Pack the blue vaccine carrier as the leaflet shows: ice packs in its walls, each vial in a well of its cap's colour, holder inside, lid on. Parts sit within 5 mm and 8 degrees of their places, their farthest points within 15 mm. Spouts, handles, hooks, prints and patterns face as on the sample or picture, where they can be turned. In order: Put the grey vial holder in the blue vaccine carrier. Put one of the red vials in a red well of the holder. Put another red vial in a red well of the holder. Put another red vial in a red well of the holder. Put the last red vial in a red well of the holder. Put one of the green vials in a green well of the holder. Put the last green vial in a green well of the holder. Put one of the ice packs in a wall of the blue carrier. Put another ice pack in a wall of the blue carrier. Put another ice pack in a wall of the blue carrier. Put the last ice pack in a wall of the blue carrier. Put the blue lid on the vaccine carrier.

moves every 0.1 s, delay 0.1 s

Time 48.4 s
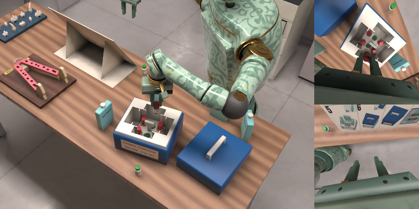C549 R464752615495600500412496547044e506710674 L497754462497600500400497493019e563714432

L499515472500497498500
L500512487500498499500
L501507496
hold
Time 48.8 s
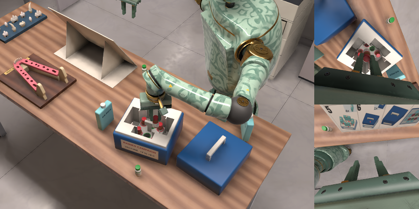C549 R464752615495600500412496547044e506710674 L497759454500600501401500490019e565717431

hold
L500500500
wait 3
L500501500
L500505500499500501500
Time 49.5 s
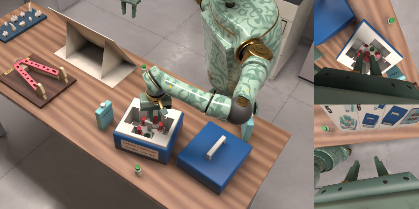C549 R464752615495600500412496547044e506710674 L497760454500600501401500490019e565717431

L500514500
L500525501
L500536500
L500541500
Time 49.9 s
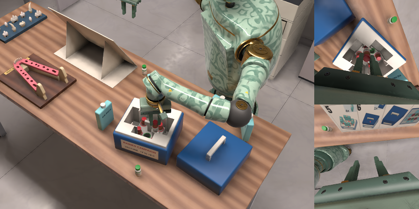C549 R464752615495600500412496547044e506710674 L497770454499600500401499490019e565723430

L501534500
L501524500
L501519500
L501517500
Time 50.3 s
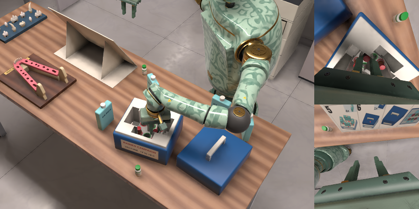C549 R464752615495600500412496547044e506710674 L497782454499600500401499490019e565729430

L500512500
L500505500
hold
hold
hold
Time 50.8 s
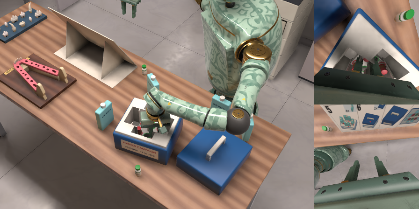C549 R464752615495600500412496547044e506710674 L497785454499600500401499490019e566730430

L501501500500500500510
L501501500500500500506
hold
hold
L500498500
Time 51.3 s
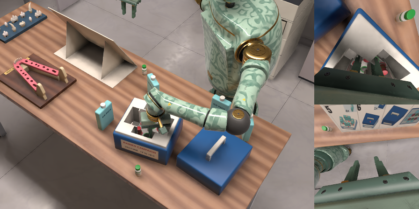C549 R464752615495600500412496547044e506710674 L497786454499600500401499490025e566731430

L500496500
L500490500
L501480501
L501470500
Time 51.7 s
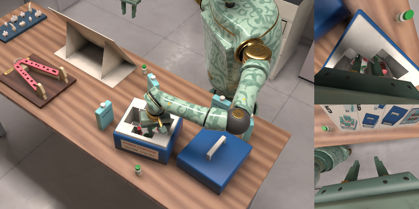C549 R464752615495600500412496547044e506710674 L497783454499600500401499490025e566729430

L499460498
L496463491500500500519
L491476480
L484489466
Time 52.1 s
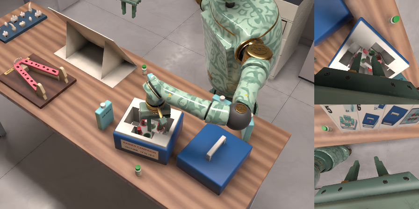C549 R464752615495600500412496547044e506710674 L496768452499600500401499490044e565722431

L477496453
L474504448
L474513449
L479525458
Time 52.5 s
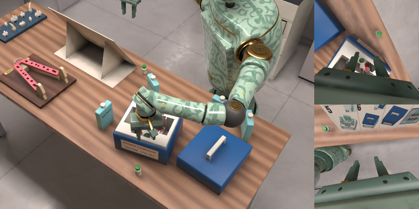C549 R464752615495600500412496547044e506710674 L486768432499600501401500490044e557724434

L486537469499500500500
L492540481
L496533491
L498521497
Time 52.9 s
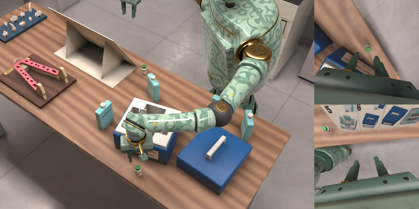C549 R464752615495600500412496547044e506710674 L481782421500600501401500490044e551731438

L500511500
hold
L501501500
hold
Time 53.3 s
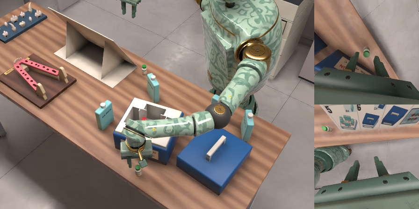C549 R464752615495600500412496548044e506710674 L481787420500600500401500490044e551733438

L500500500
hold
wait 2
L501501500
L501504500500501500500
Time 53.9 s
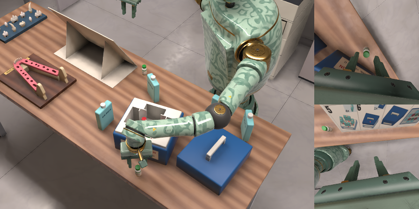C549 R464752615495600500412496547044e506710674 L481787420500600500401500490044e551733438

L500511501
L500516501
L501513500
L501506500
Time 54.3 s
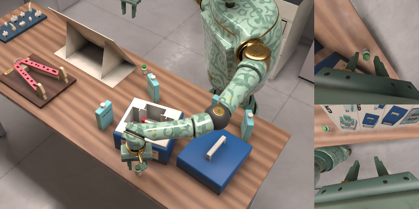C549 R464752615495600500412496547044e506710674 L481792420500600500400500491044e551736439

hold
hold
L500499500500500500471
hold
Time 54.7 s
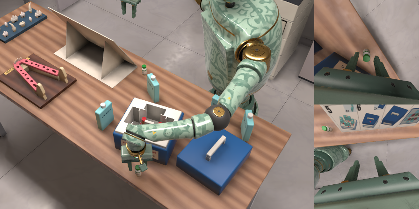C549 R464752615495600500412496547044e506710674 L481793421500600500400500491036e551736439

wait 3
L501499500500500500495
hold
hold
L500500500
hold
hold
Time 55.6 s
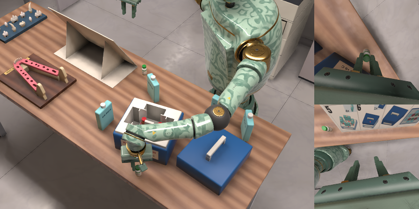C549 R464752615495600500412496547044e506710674 L481793420500600500400500491019e551736439

R501500498 L501498501
R503501495500500499500 L501495501
R506504486 L500486500500501500500
R510507475500500498500 L500476500500502500500
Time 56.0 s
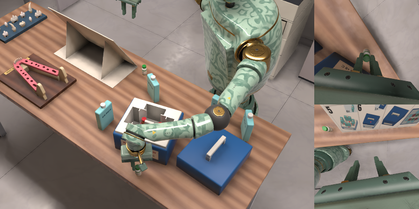C549 R464753613496600500412496548044e504710673 L481791421500600500400500491019e551735439

R516511460499500497500 L501460502500505500500
R520515448499500497500 L502447505500508500500
R522518441 L503440510500510500500
R522520440 L504441516500512500500
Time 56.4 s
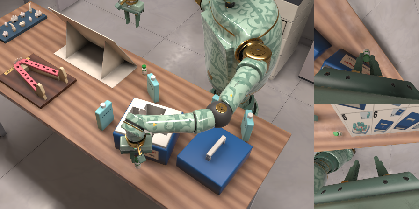C549 R471758595500600500412500548044e494710661 L481773422499600500400499500019e551726437

R522525441 L506449525499513501500
R521531445 L507460533498513502500
R518539455 L510475543499512501500
R513545466e487523469 L511489551500512500500
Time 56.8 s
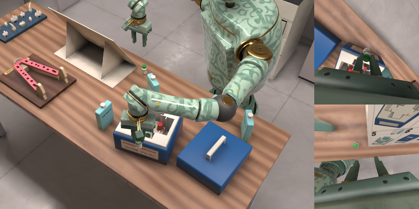C549 R480770572500600501412499548044e484716642 L483754433497600497402497518019e555719436

R507540481 L512501554501512499500
R503529492499500500500 L512509552502511498500
R501517498 L510514537502509497500
R500508500 L506515521502506497500
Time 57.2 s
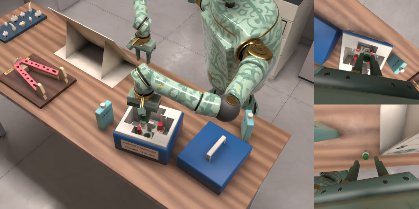C549 R483785564500600500412500548044e482723636 L487755454498600498406498534019e556719435

L503512509501503498500
L501506503
hold
hold
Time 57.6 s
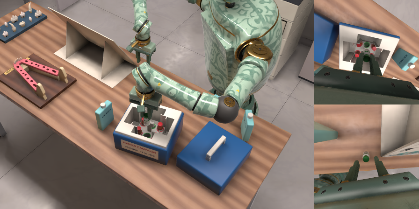C549 R483786564500600500412500548044e482724637 L488759457500600499407500537019e555721435

hold
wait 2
R501502500 L501501501
R502505500 L500505501
R502512500 L500514500500500501500
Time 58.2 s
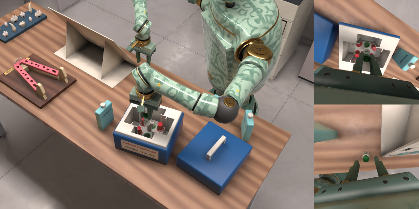C549 R483787564500600500412500548044e482724636 L488760458500600500407500537019e555722435

R502516500 L500525500
R502513500 L501536500e505518497
R501506499500500500471 L501541500
R501502500 L501534500
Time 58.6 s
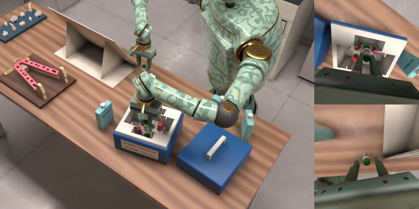C549 R483792564500600500412500548030e482727636 L488774458500600500407500537019e556729435

L500525500
L500519501
L501517501
R500500500500500500495 L501511500
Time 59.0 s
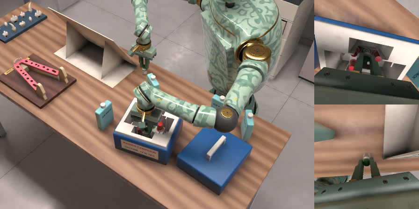C549 R483792564500600500412500548019e482727636 L488784458499600499407500537019e557734435

L501505500
L500501500
hold
hold
hold
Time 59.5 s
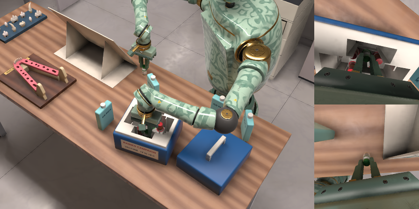C549 R483792564500600500412500548019e482727636 L488785458499600499407499537019e557735435

R501499500 L501500500500500500510
R500496500500501500500 L501500500500500500506
R500487500500502500500
R500476500500505500500
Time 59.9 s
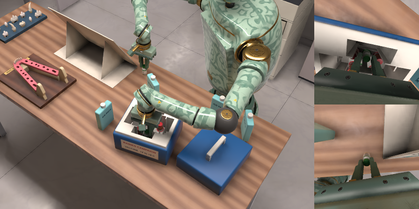C549 R483790564500600500413500549019e482726636 L488785458499600499407500537025e557735435

R499461499500510500500 L500497501
R496449498500516500500 L500493500
R489444494500520500500 L501481500
R483446490500523500500 L502469500500501500500
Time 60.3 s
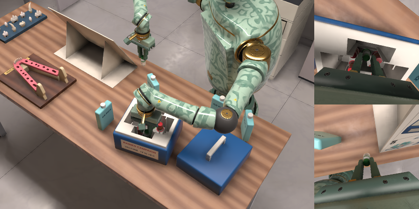C549 R481771563500600500425500566019e482717636 L488782458499600499407500537025e557733435

R478450487499524501500 L505457502500505500500
R476456485498525502500 L511452503500510500529
R480467488497524503500 L526461508500517500500
R486478492497522504500 L539476512500522499500
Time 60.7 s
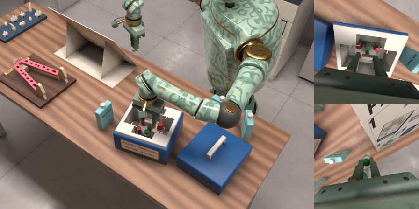C549 R472753557498600498453501588019e483707630 L493764459499600500413499550054e560724433

R492489496498519503500 L539488512500525499500
R497495498499516501500 L532494510501526499500
R499499499499509500500 L520498507501523499500
L510499504500519499500
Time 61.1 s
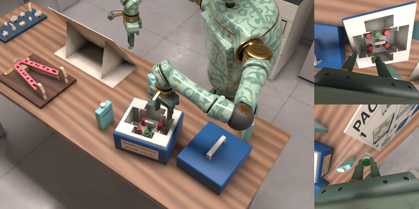C549 R470750556495600496474502597019e483707629 L506761463499600500436499577054e568724429

L504500502500512499500
hold
hold
hold
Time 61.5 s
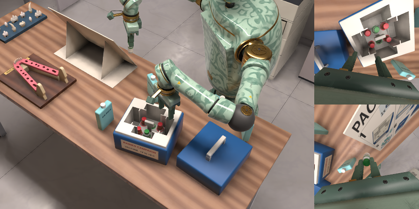C549 R469750556495600496474503596019e483707629 L507761464500600500444500583054e568724429

B500500502
B500499509
B499497520
R501499500 B498495531
B498494540
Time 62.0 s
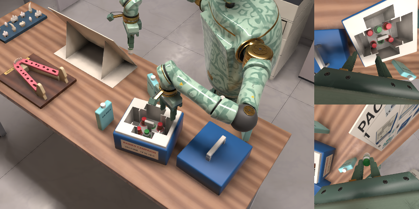C549 R470750552495600496470503595019e480707624 L511761461500600500441500581054e575724429

L501499500 B498493549
B497491558
B497490565
B497489571
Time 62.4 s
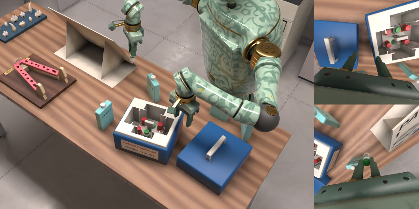C549 R474750535496600495456503590019e472707607 L529761452500600500430500571054e598724430

B497488576
B497488579
B497488581
B497488582
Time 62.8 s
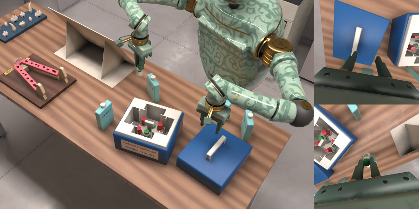C549 R484750513497600494437503578019e466707581 L556761444500600500415500553054e630724438

B497488582
B497488579
B496488576
B496489571
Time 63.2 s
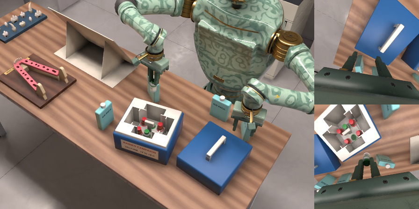C549 R500750492498600494420502560019e466707555 L586761442500600500405500532054e659724454

B497490565
B498492557
B498493549
B498494540
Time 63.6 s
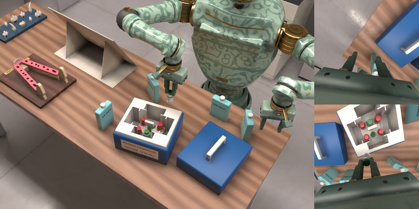C549 R516750479499600494411502545019e470707535 L609761445500600500401500514054e677724469

B499495530
B499497520
B500499509
hold
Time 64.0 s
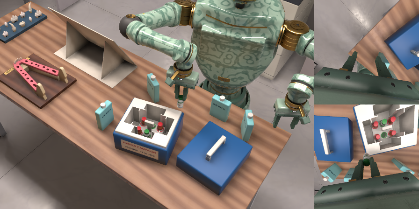C549 R523750474500600493407502537019e473707528 L619761448500600500400500506054e684724476

hold
hold
hold
hold
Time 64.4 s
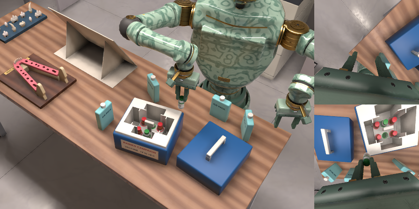C549 R523750474500600493407503537019e473707528 L619761448500600500400500506054e683724476

R499499500
R496500500
R488500500
R478500499500500501500
R463501497
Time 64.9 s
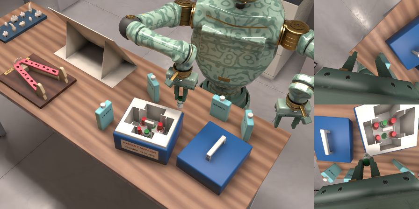C549 R520750473500600493407503537019e471707531 L619761448500600500400500506054e683724476

R451503496501500501500
R449508497503500501500
R455513498504500501500
R471517499504500500500
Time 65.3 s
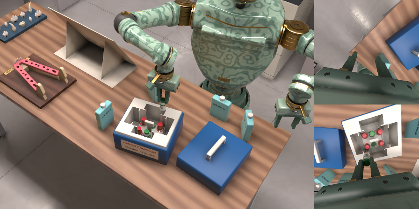C549 R500752472499600496407501537019e465708537 L619761448500600500400500506054e684724476

R486516500503500500500
R495511501
R499505501500500500500
hold
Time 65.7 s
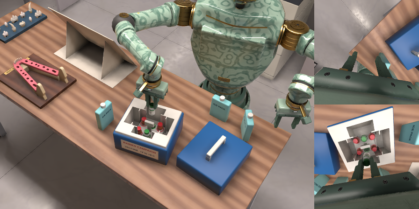C549 R494758471499600500407500537019e464710537 L619761448500600500400500506054e684724476

hold
hold
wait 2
R500501501
R500505501
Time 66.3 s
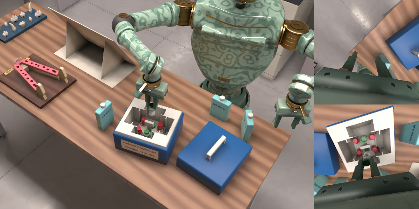C549 R494758471500600500407500537019e464711537 L619761448500600500400500506054e683724476

R500514501499500499500
R500525501
R500535501
R501541501
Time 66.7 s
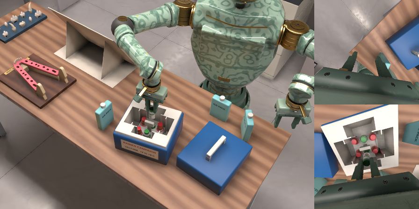C549 R494768472501600499407501537019e463716538 L619761448500600500400500506054e683724476

R501535501
R500525501
R500519501
R500517501
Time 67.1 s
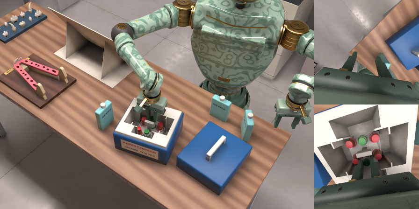C549 R494781472501600499407501537019e462723538 L619761448500600500400500506054e683724476

R500512500
R500505500
hold
R501500501
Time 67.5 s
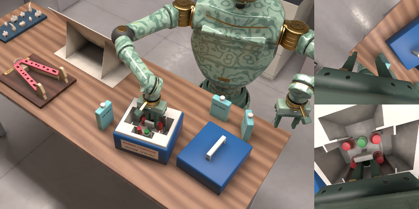C549 R494784471501600499407501537019e463725537 L619761448500600500400500506054e683724476

hold
hold
R500500501500500500510
R500500501500500500506
hold
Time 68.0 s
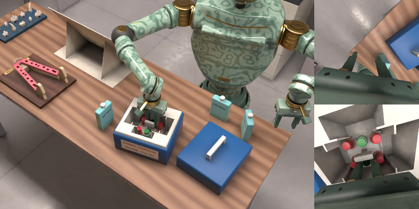C549 R494784472501600499407501537029e462725537 L619761448500600500400500506054e683724476

R500499500
R500498500
R500496500
R500490501
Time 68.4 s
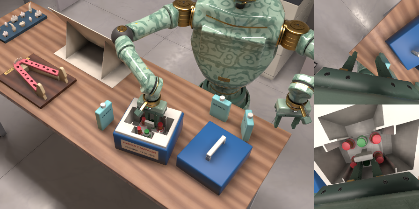C549 R494784472501600499407501537025e462725537 L619761448500600500400500506054e683724476

R500480501
R499469500
R497459501500501500500
R488458504501502500529
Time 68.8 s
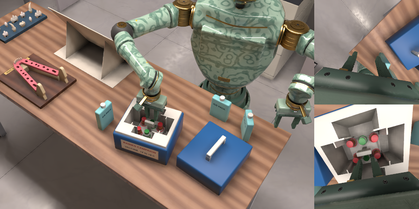C549 R494772472501600499407501538025e462718538 L619761448500600500400500506054e683724476

R473464508501503500500
R457475512500505500500
R445484515500506500500
R439492518501506501500
